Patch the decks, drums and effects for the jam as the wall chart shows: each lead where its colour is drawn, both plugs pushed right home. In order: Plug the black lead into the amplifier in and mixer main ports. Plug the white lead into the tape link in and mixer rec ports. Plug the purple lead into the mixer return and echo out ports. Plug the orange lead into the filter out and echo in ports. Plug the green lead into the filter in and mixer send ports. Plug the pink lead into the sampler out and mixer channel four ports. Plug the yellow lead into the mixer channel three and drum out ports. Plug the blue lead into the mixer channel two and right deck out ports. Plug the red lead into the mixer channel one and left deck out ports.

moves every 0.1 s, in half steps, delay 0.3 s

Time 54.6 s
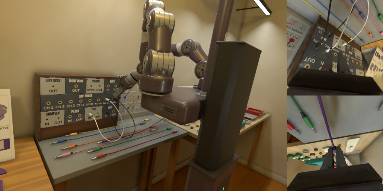C512 R563592545547578542433500574013e536480517 L466555481438577518472500404019e505443453

R538396529 L572504522500464498500
R536396527 L570510522500464498500
R536396527 L567524520500462498500
R534400527 L559538515500462498500
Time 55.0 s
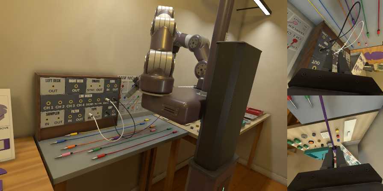C512 R571570551547577543433500575013e548459517 L482555487435576500500500400019e518445460

R528416522 L543554510500462498500
R523436516 L526568502500462498500
R511462507 L510574495500464500500
L501576492502464500500
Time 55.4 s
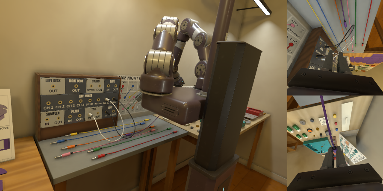C512 R579549558548577543434500575013e562441510 L497561490438576482528500404019e526453468

L497578490502462498500
R500498498 L497578490502464498500
L497586492502478500500
L497594494502490500500
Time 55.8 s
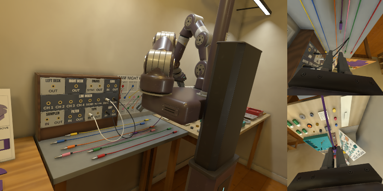C512 R581542559548577542434500575013e566436506 L499578490445576465554500416019e527469478

L499584494
L498564496
L498534498502502498500
hold
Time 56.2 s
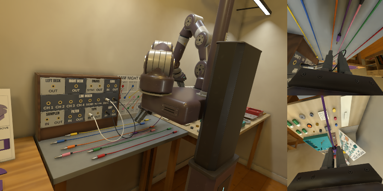C512 R581542559548576542434500575013e566436506 L499597488451576457566500425019e524487484

hold
hold
hold
hold
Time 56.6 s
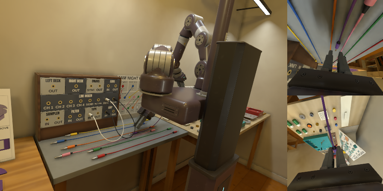C512 R581542559549576542434500575013e566436506 L499603488452576457566500425019e524495485

R498496496 L498500496
hold
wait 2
L501512494
L501524490
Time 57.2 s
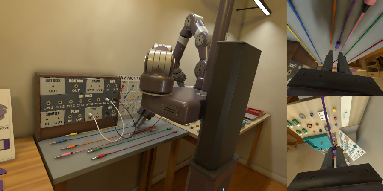C512 R581542559549576542434500575013e566436505 L499603488452577458566500425019e524495485

L501530492
L501530494
L500524498
L500518498
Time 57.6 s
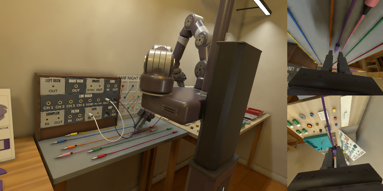C512 R581542559548576542434500575013e566436505 L499607487452577458566500425019e524497485

L500510498
hold
hold
L500498498500500500482
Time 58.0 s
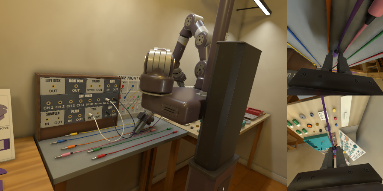C512 R581542559548576542434500575013e566436505 L499612487452576457566500425019e524503485

hold
hold
hold
hold
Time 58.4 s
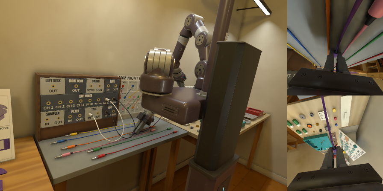C512 R581542559549576542434500575013e566436505 L499612487452576457566500425013e524503485

hold
L504470498500504500500
L506442501500510500500
L504430502500520500500
L498430506500532502500
L493432511500536502500
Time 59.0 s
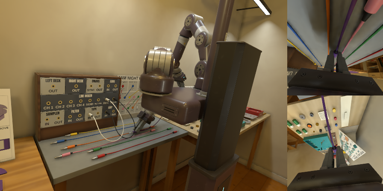C512 R581542559549576542434500575013e566436506 L499608487451577459564500423013e525501485

L489434515498536502500
L486434519498538500500
L484434519500538500500
L484434519500538502500
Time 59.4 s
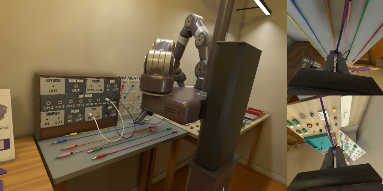C512 R581542559549576542434500575013e566436506 L499594490442577472544500410013e528485482

R496498496500498500500 L484434519500536502500
R471498486500486500500 L484434519500536502500
R444498475500474500500 L482434519500536502500
R426498468500466500500 L479436514500538502500
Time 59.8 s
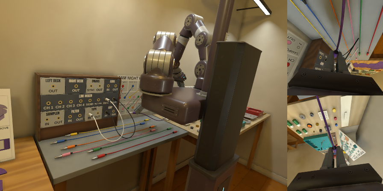C512 R581542559549576542434500575013e566436506 L495579495437577489516500401013e528471477

R419500465500464502500 L475438508500538500500
R417500463500462502500 L466442499502536500500
R419500461500462502500 L459448491502536502500
R421500459498462502500 L452462478500536502500
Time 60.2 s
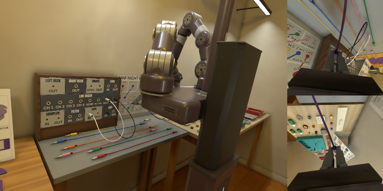C512 R568542555539576551420500560013e563435501 L491566499436577508488500401013e526458470

R421500455498462500500 L447474467500536502500
R422500451500462500500 L447486461500536502500
R424500449500462502500 L447494457500536502500
R426500448500460502500 L450496456500538502500e441488463
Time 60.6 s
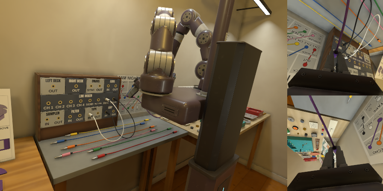C512 R550542547523577560407500536013e558434494 L482556497441577526460500408013e517446460

R426500448498460500500 L450496456500538502500e437490461
R426500446498462500500e493500483 L448498453500534500500e434496452
R428500444500462502500e493500483 L442502451500526500500e434500448
R429498442500460502500 L432512446500514502500
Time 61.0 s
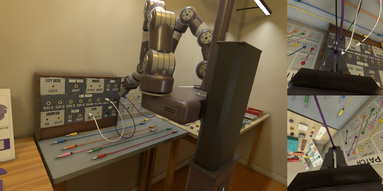C512 R533543537505576565400500508013e554434487 L470555488450577541436500423013e505443451

R429500442500462500500 L428524446
R428500444498462500500 L447538465
R428500444498460500500 L469544489
R430498444498460502500 L488530501
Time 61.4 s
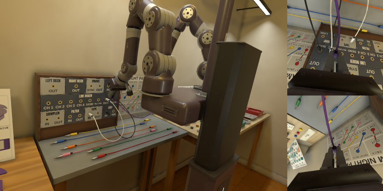C512 R517543525487576563402500479013e551435480 L456557477458577549425501434013e490443441

R432498444500462502500
R431498442500462502500 L504498500
R433498440500462502500 L504496500500502500500
R438498449498474502500 L502498500
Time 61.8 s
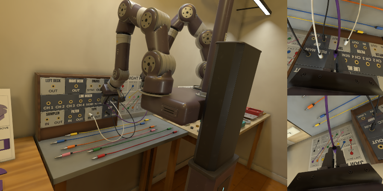C512 R501543513470577557412501453013e548435475 L450564474458577548425500434013e480450442

R449498460498488500500
R472498476
hold
R502498498500498502500
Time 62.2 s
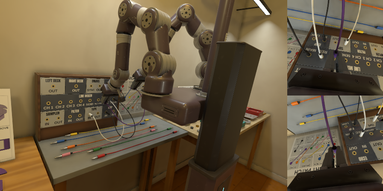C512 R487543502459577549424500435013e544437472 L450564474458577549425500434013e479450442

R504498500
hold
hold
hold
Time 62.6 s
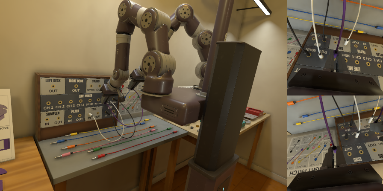C512 R484543500458577548425500434013e542438470 L450564474458577549425500434013e479450442

R504498500
R506498502 L504498500
hold
hold
hold
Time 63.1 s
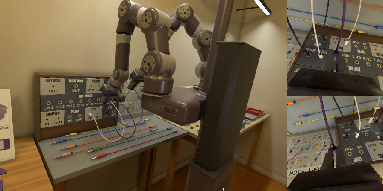C512 R484543500458577548425500434013e543438470 L450564474458577549425500434013e479451442

L498500504
L491502507498498498500
L489500511
L489498515
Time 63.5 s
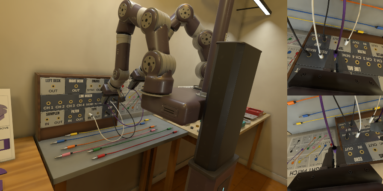C512 R484543501458577548425500434013e543438471 L450564475458577549425500434013e479451442

L489498515
L491498511
L496496506
hold
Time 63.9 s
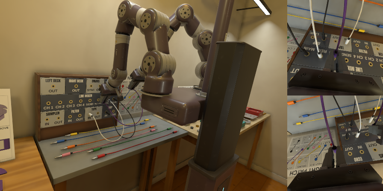C512 R484543501458577548425500434013e543438470 L447565478458578548425501434013e479451443

hold
L495498508
L489498515
L484496519
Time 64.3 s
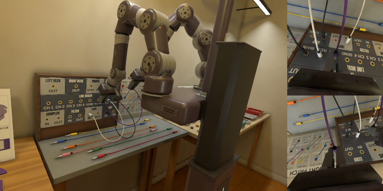C512 R484543501458577548425500434013e543438470 L446565479459578548425501434013e478451443

L482498523
L480498524502500502500
L478496526
L482496521
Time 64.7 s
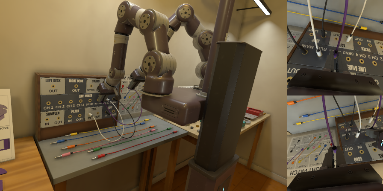C512 R485543500457576548425500434013e543438470 L444565481459578547425501434013e478451444

hold
hold
hold
L493496509
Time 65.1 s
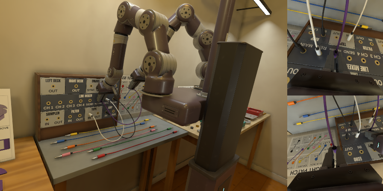C512 R485543500457576548425500434013e543438470 L442565483459579546425501434013e478452445

L498496504504500504515
L498496504504500504509
hold
hold
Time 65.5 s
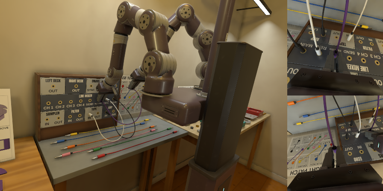C512 R485543500458576548425500434013e543438470 L442565483459578547425501434013e478452445

L506492495
L514470481
R500498496 L519448465
R487498487 L515438441
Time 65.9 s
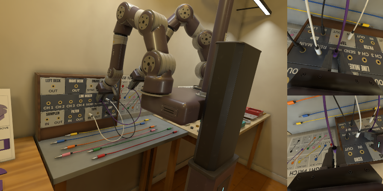C512 R484543501458577548425500434013e543438471 L441565484458577548425500434022e477452445

R472498476 L507440416
R459496466 L500448402
R453496466 L497454397
R456498478 L497454397
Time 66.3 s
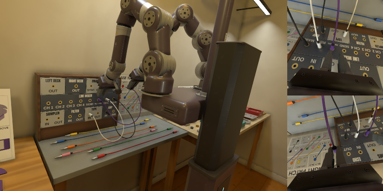C512 R482543499458577548425500434013e542438470 L444554474458577548425500434022e482443436

R466498493 L497454397498500502500
R484496501 L496454399
Re498500500 L496456403e543474445
L497464415e537480461
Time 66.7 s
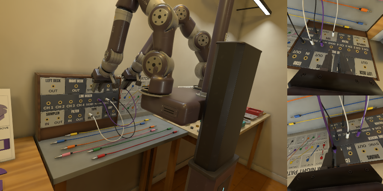C512 R472543493458577549425501434013e537441467 L443543452458577549425501434022e487434419

L500472434e528486474
L501484464e517492487
Le506498497
hold
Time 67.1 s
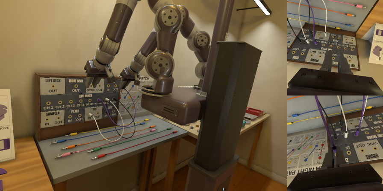C512 R471543494458577548425500434013e535441467 L442535433458576549425501434022e495428407

hold
L502498500
R502498500
hold
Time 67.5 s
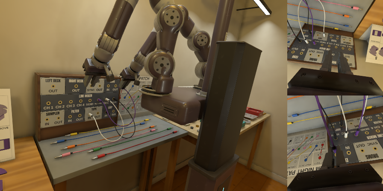C512 R471543494458577548425500434013e535441467 L442534430458577549425501434022e497427405

R500498504
R497498510
R495498514500502500500
R491498515
R489500515
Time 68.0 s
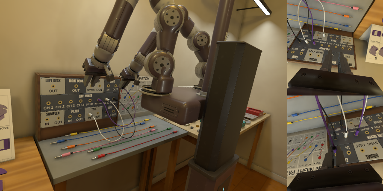C512 R470543494458577548425500434013e535441467 L442534430458577548425500434022e497427405

R489500513
R491498511
hold
hold
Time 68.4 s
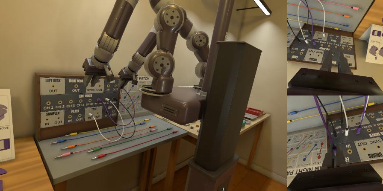C512 R468543497458577549424500435013e534442468 L442534430458577548425500434022e497427405

hold
hold
R495498508
R489498515
R484498521
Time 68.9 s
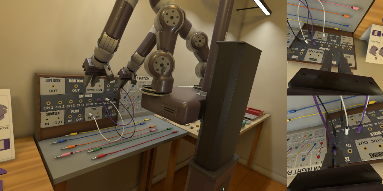C512 R467543499458577549424500435013e533443469 L442534430458577548425500434022e497427405

R482498523
R480496524
R478498526
R482498521
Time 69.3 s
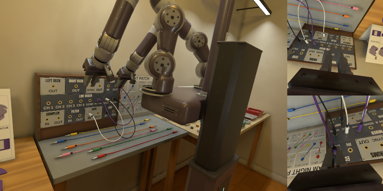C512 R465543501459577548424500435013e532443471 L442533430458577549425500434022e497427405

hold
hold
hold
hold
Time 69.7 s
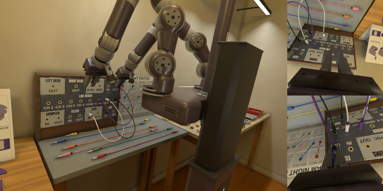C512 R464543503459578548424501435013e531444472 L442533429458577549425500434022e497427405

hold
R493496509
R498496502504500504514
R498496502502500502510
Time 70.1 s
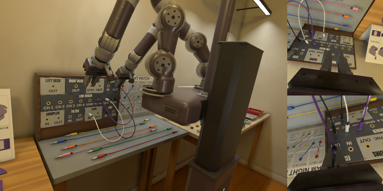C512 R464543503459578548424501434013e531444472 L442533429458577549425500434022e497427405

R498496502502500502500
hold
hold
hold
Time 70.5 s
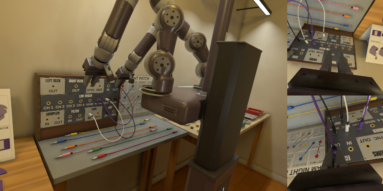C512 R464543503459578548424501435013e531444472 L442534430458577548425500434022e497427405

R506494499
R523474494
R543456490500502500500
R562458497500512500500
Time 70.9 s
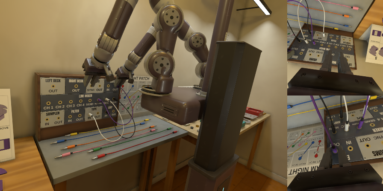C512 R463543503458577549424500435023e531444472 L441534430458577548425501434022e497427405

R573470510500524500500
R575484520500532500500
R572496526500538498500
R570508528500540498500
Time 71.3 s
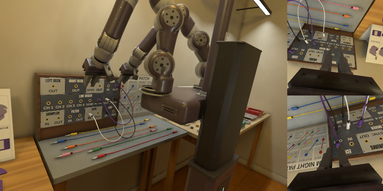C512 R471536502460576550422500437023e539438470 L442534430458577548425501434022e497427405

R570516526500540498500 L502498502
R566526526500540498500 L507498517500496502500
R564536525500540500500 L511498533500492502500
R558544523500538500500 L518496546500488500500
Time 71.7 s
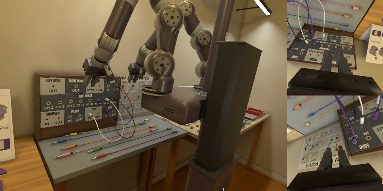C512 R486535506474577559409500459023e543435470 L442534430458577549425501434022e497427405

R550550520500538498500 L521496556502486500500
R545554518500538498500 L521498562502484500500
R541558515500538500500 L519498564502484500500
R539558513500538500500 L523496564502484500500
